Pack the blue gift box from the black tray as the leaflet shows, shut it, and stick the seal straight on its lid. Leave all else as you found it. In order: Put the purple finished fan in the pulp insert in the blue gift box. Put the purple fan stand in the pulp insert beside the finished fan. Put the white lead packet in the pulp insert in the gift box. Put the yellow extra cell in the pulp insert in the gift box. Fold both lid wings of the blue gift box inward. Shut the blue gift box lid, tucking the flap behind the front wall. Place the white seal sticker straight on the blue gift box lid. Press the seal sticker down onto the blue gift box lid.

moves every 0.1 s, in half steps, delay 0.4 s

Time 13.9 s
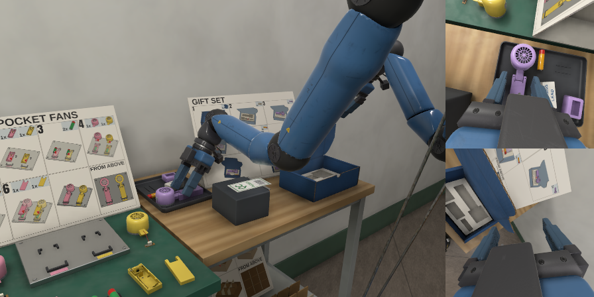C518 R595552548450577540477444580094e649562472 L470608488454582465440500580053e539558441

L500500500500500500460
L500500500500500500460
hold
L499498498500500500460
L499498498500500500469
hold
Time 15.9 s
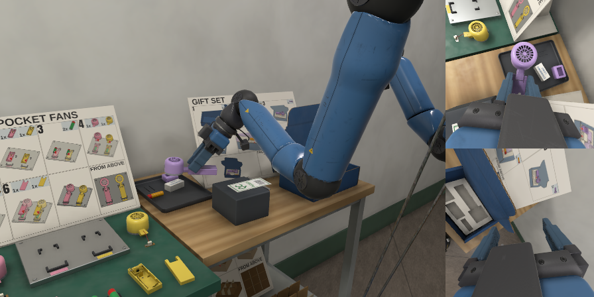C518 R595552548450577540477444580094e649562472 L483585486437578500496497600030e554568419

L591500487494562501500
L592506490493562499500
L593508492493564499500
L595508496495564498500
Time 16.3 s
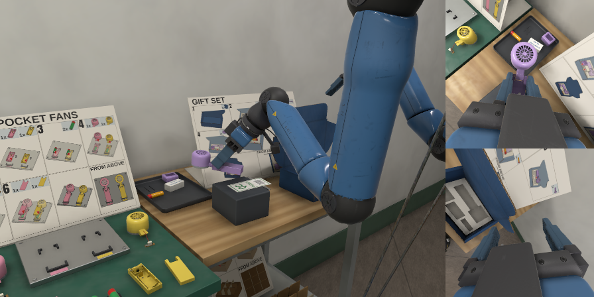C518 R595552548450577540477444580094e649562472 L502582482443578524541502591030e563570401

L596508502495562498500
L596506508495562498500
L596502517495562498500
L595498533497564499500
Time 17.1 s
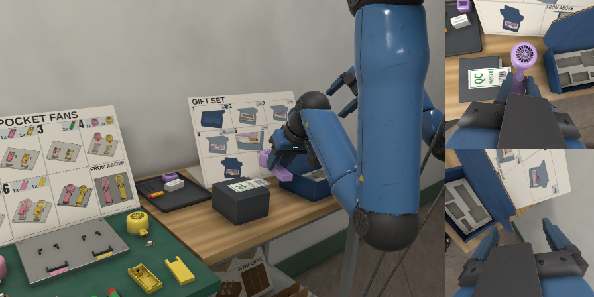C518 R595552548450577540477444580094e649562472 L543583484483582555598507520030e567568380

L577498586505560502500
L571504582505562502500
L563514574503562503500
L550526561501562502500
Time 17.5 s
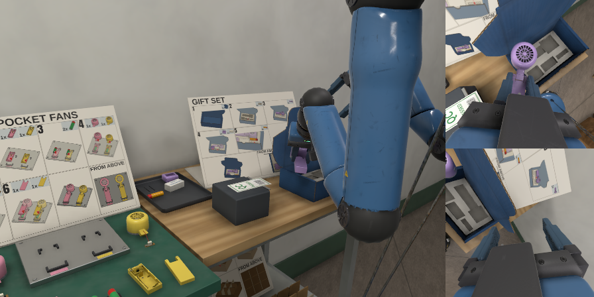C518 R595552548450577540477444580094e649562472 L564582502511580559595509469030e564570393

L536538545499558503500
L516554530499538503500
L502560519498518501500
L497538508
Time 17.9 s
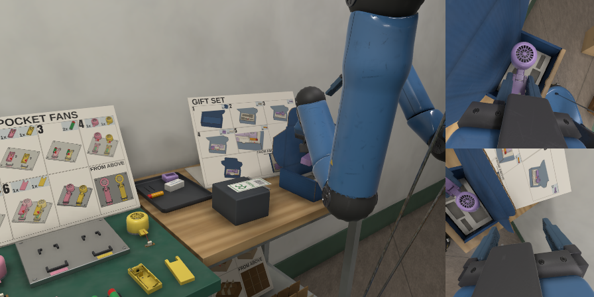C518 R595552548450577540477444580094e649562472 L576585515533579551574512434030e562570412

R499498498 L496512502
hold
hold
hold
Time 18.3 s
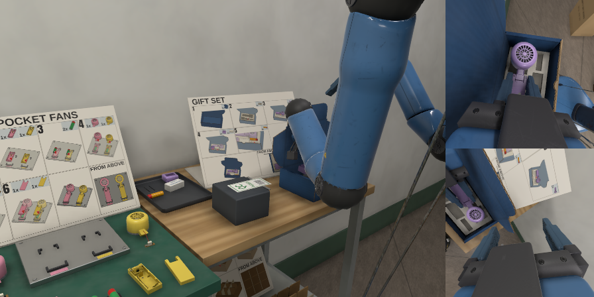C518 R595552548450577540477444580094e649562472 L577596520541580543560512421030e561569418

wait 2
L499514507
L495530513502500499500
L496530511
L497520503
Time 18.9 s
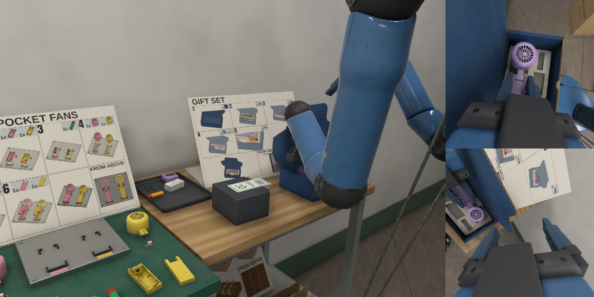C518 R595552548450577540477444580094e649562472 L577596520541580543561512421030e561569418

L499512498
L501508497
L499502494
L496500491
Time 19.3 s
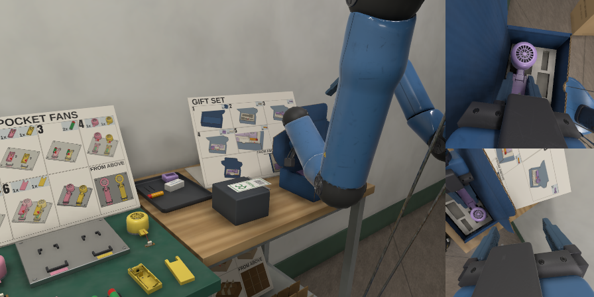C518 R595552548450577540477444580094e649562472 L577601522541580544561512421030e561569418

L497502495499500503500
L499506498
L501506502498500501500
L501504502
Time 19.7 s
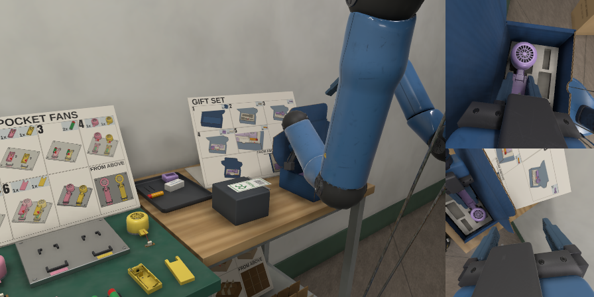C518 R595552548450577540477444580094e649562472 L576603521541580544561512421030e561569417

hold
hold
L500500500500500500510
L500500500500500500504
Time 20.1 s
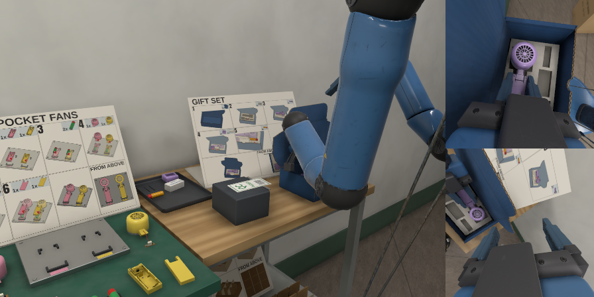C518 R595552548450577540477444580094e649562472 L576604521540581543560512421030e561569417

L500490500500500500506
L498452496
L495412494502494499526
L482400475504480498500
L469406457505468496500
L454420444504462494500
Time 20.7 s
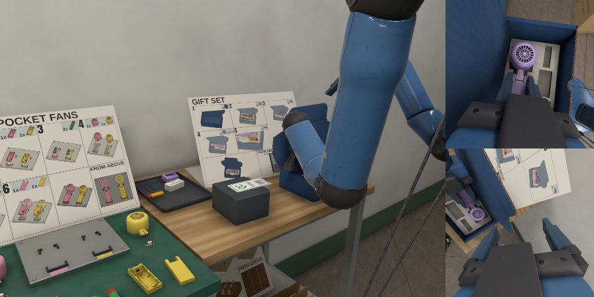C518 R595552548450577540477444580094e649562472 L576600521540581543560512421034e561569418

L440432437503460497500
L427444437501460497500
L416456442499460498500
L405468452497460499500
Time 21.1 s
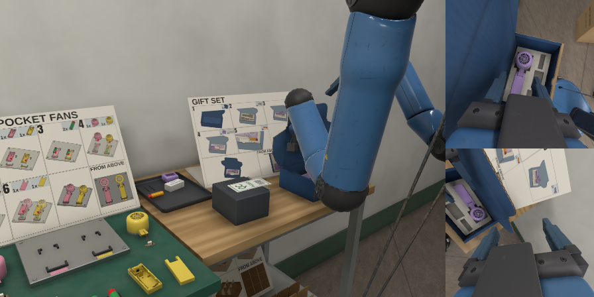C518 R595552548450577540477444580094e649562472 L571581515533579552573513433056e561570411

L396476462497462499500
L389484479499462498500
L386492496500462496500
L383498510502462495500
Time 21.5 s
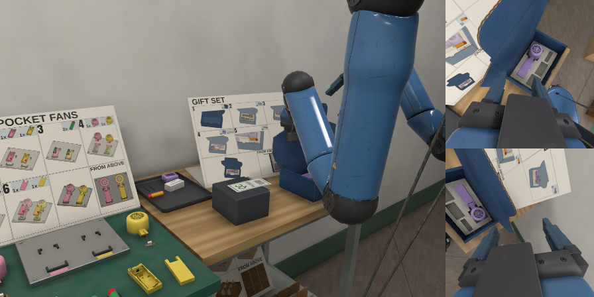C518 R595552548450577540477444580094e649562472 L551569500515578561592512462056e562570403

L384504516503464497500
L384508521503464497500
L385510523505462496500
L386514526505460497500
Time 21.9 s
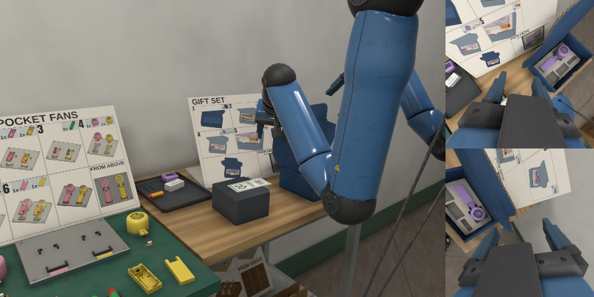C518 R595552548450577540477444580094e649562472 L530567498503578563599509485056e559570407

L388516530507462497500
L390518533507462497500
L391522535507464497500
L394530538506464495500
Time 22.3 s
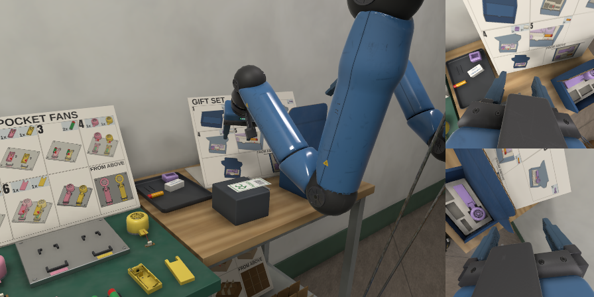C518 R595552548450577540477444580094e649562472 L502569504485576564598505517056e552569414

L399538540505464496500
L408552540501462497500
L417564540497460497500
L432578543493460499500
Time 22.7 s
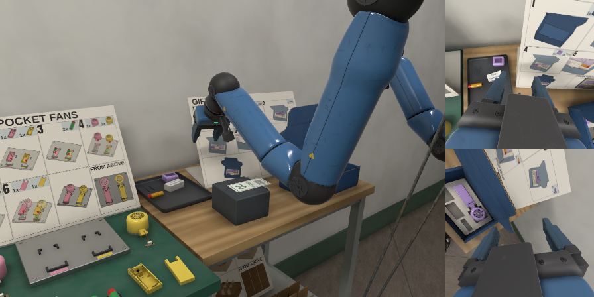C518 R595552548450577540477444580094e649562472 L479574512471573562591500542056e544566422

L448580540491464500500
L473552523494478501500
L492518506498492501500
L501502497500498500500
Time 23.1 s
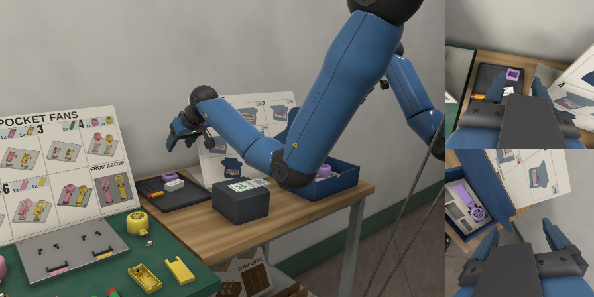C518 R595552548450577540477444580094e649562472 L462585519459575552577498564056e536561432

hold
hold
hold
hold
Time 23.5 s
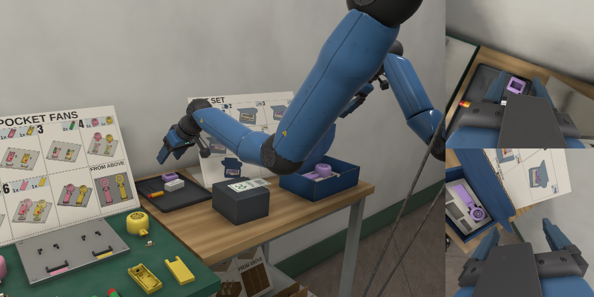C518 R595552548450577540477444580094e649562472 L457594524452576543568501574056e535558436

hold
L502502499495522494497
L504508500489542490497
L503522501492538493500
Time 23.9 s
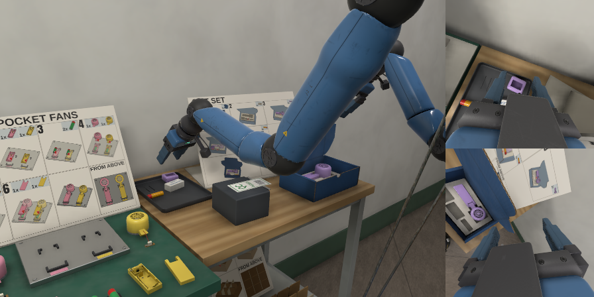C518 R595552548450577540477444580094e649562472 L457594524452576543568501574056e535558436

L503540501495526494500
L502548499497512497500
L502546499
L502538499
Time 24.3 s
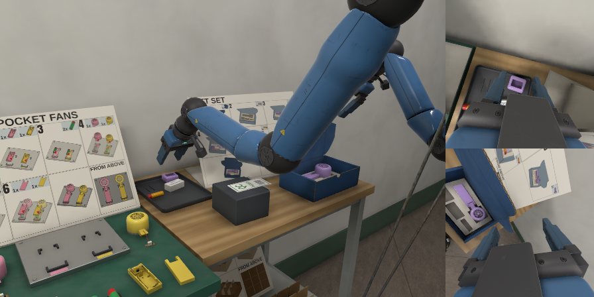C518 R595552548450577540477444580094e649562472 L457595524464580547580501559053e531557437

L500526500500500500494
L500512500
L502504499500500500494
hold
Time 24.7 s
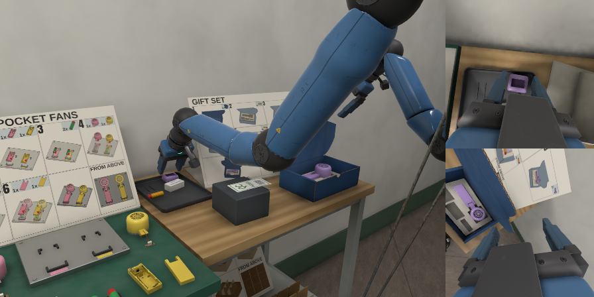C518 R595552548450577540477444580094e649562472 L458607524470582548585500553053e530556437

hold
hold
L503454497501500502494
L508412490503500503500
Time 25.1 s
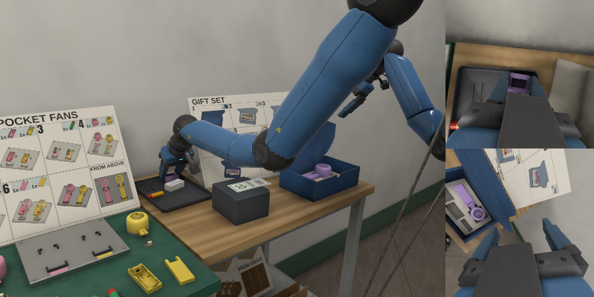C518 R595552548450577540477444580094e649562472 L458608524470582548585500553045e530556437

L526404475505498506500
L545418459505498511500
L561432452504498509500
L574446450503498505500
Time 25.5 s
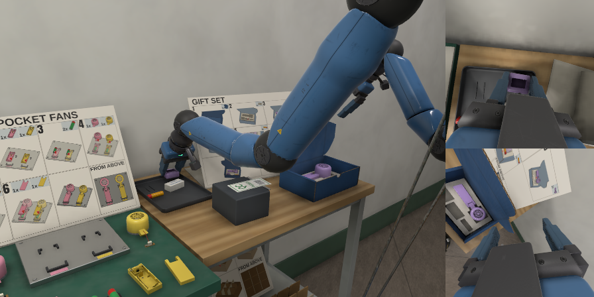C518 R594552548450577540477444580094e649562472 L458599523469581549585501553045e531557435

L584462452502498504500
L591472453
L595480458
L597484462
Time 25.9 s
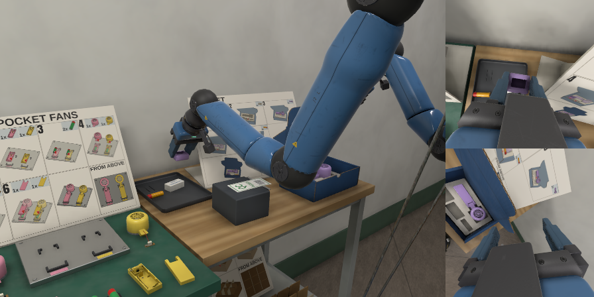C518 R595552548450577540477444580094e649562472 L474583512463577551584504554045e542564426

L601488466
L602490473498500501500
L604492476497500499500
L605496480497500497500
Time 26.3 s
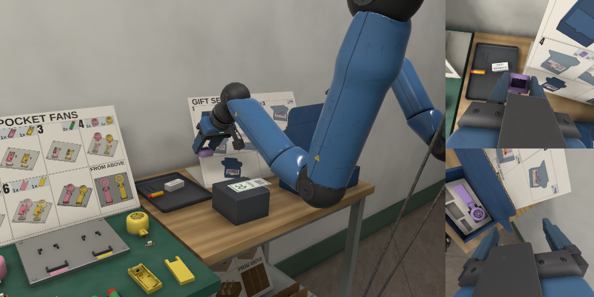C518 R595552548450577540477444580094e649562472 L492579504462577551584505555045e554569414

L606498482
L605500484497500497500
L607500492
L606502501497498499500
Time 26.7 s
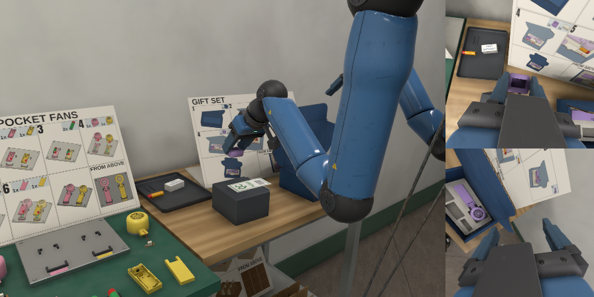C518 R595552548450577540477444580094e649562472 L514577499462578550583506555045e562570404

L606506510497498499500
L603510518497500497500
L602518521494498496500
L600528522493496494500
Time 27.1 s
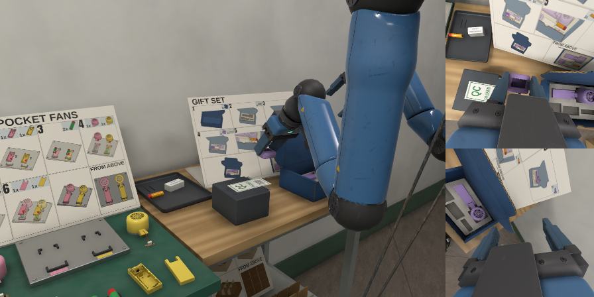C518 R595552548450577540477444580094e649562472 L540577497462579548583506556045e563570399

L593542521488494492500
L582556515485492492500
L550566508488494492500
L519564502
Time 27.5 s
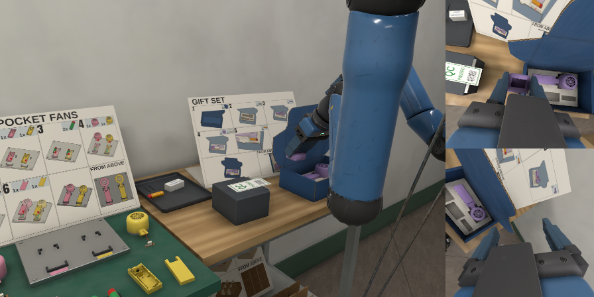C518 R595552548450577540477444580094e649562472 L559581501462581545582507557045e564570406

L504540498
hold
hold
hold
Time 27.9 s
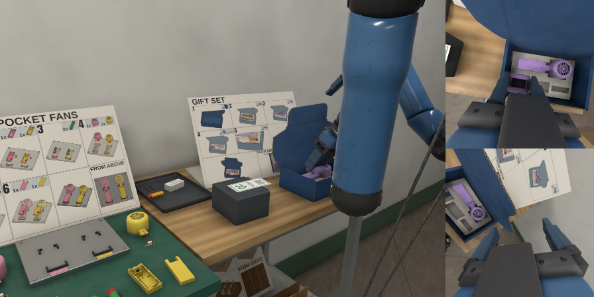C518 R595552548450577540477444580094e649562472 L571595503464586536580508560045e566570411

hold
hold
hold
L501516497
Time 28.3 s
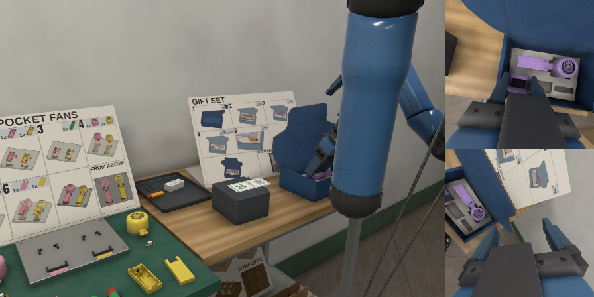C518 R595552548450577540477444580094e649562472 L571596503465586536580508560045e566570410

L503532497498500501500
L501530497
L500520500
L500512500
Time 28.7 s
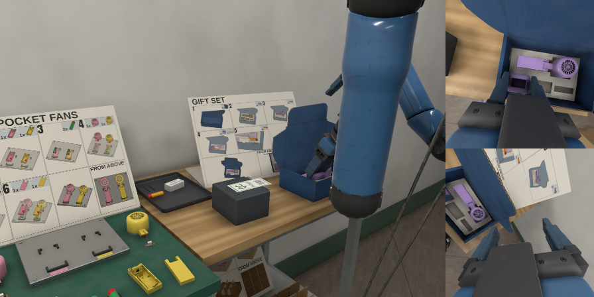C518 R595552548450577540477444580094e649562472 L571597503465586536580508560045e566570410

L501508502
L501504506
L498500510502500499500
L498504505513500499500
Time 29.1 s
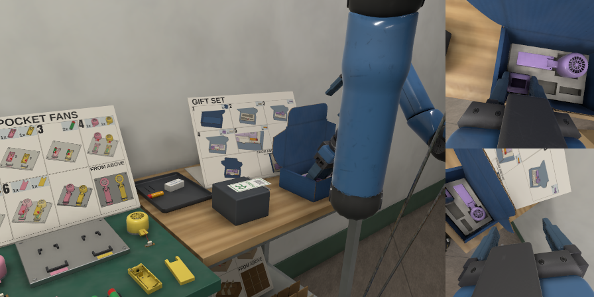C518 R595552548450577540477444580094e649562472 L571603503464586535580509560045e566570409

L499508498523500498500
L499512494517500499500
L500510496
L500506500
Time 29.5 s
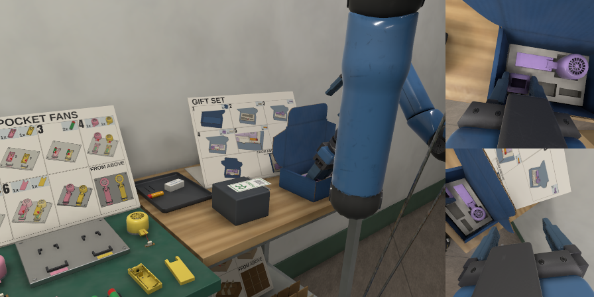C518 R595552548450577540477444580094e649562472 L571603504465585539580506560045e565570408

hold
hold
L500470500
L500442500
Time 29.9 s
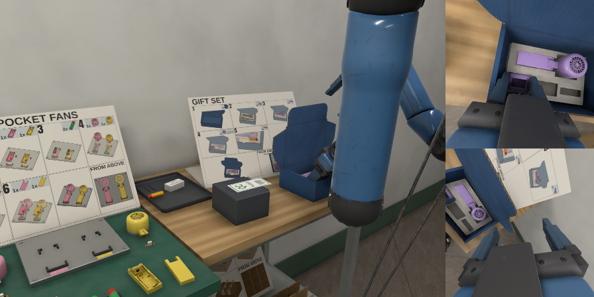C518 R595552548450577540477444580094e649562472 L571605503465582545580500560045e564570403

L500456500
L500486500
hold
hold
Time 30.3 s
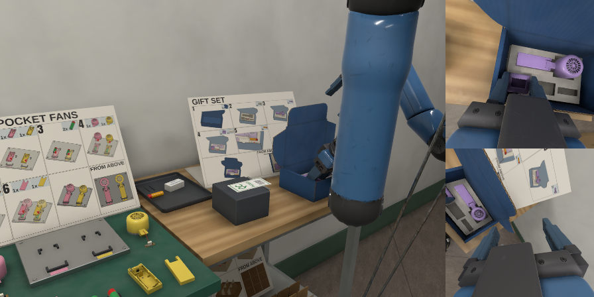C518 R595552548450577540477444580094e649562472 L571599503465582545580500560045e564570404

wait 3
L500512500488500499500
L501522497478500501500
L502522499483500501500
L502520499
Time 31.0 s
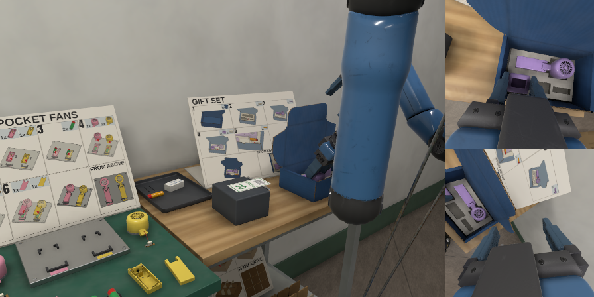C518 R595552548450577540477444580094e649562472 L571597503465582545580501560045e564570405

L500514500
L500508500
L500502504
L498502510502500499500
